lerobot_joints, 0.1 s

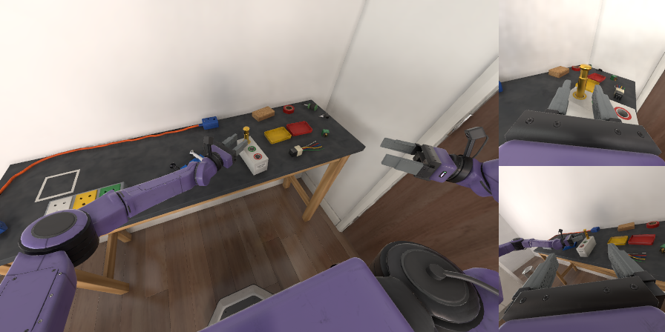R joints 78 139 87 112 28 -79 112, 311 -504 229, 77 64 -7, 61 -76 -21, 94. L joints 80 10 73 71 105 -24 -5, 630 -178 104, 52 -86 0, -86 -52 0, 42. Torso joints 723. Camera 122 -27 575, 60 -23 -76, -35 -94 0
{"right_j1.pos": 77.9, "right_j2.pos": 138.6, "right_j3.pos": 87.4, "right_j4.pos": 111.8, "right_j5.pos": 28.3, "right_j6.pos": -79.3, "right_j7.pos": 112.2, "right_grip.pos": 100, "left_j1.pos": 80.4, "left_j2.pos": 9.5, "left_j3.pos": 73.4, "left_j4.pos": 70.7, "left_j5.pos": 104.7, "left_j6.pos": -23.8, "left_j7.pos": -5.4, "left_grip.pos": 45, "t1.pos": 723.0}

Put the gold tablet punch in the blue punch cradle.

{"right_j1.pos": 77.9, "right_j2.pos": 138.7, "right_j3.pos": 87.4, "right_j4.pos": 111.9, "right_j5.pos": 28.3, "right_j6.pos": -79.4, "right_j7.pos": 112.2, "right_grip.pos": 100, "left_j1.pos": 79.7, "left_j2.pos": 2.9, "left_j3.pos": 72.3, "left_j4.pos": 61.3, "left_j5.pos": 99.1, "left_j6.pos": -24.2, "left_j7.pos": 2.6, "left_grip.pos": 45, "t1.pos": 723.0}
